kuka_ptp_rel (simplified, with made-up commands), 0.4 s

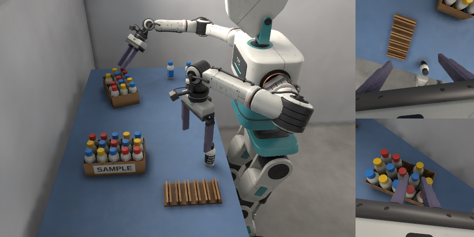R joints 78 62 -70 69 -78 57 -31, 665 -402 155, 60 36 -72, 52 -85 1, 33. L joints 144 64 -126 119 115 -92 73, 361 300 213, 0 0 -100, 42 -91 0, 128. Torso joints 363. Base. Camera 501 1133 919, -7 -80 -60, -100 9 0

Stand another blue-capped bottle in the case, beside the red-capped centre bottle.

R: PTP_REL {A1 -2.47, A2 13.82, A3 1.54, A4 12.78, A5 3.77, A6 5.51, A7 -3.03}
R: GRIP(47.0)
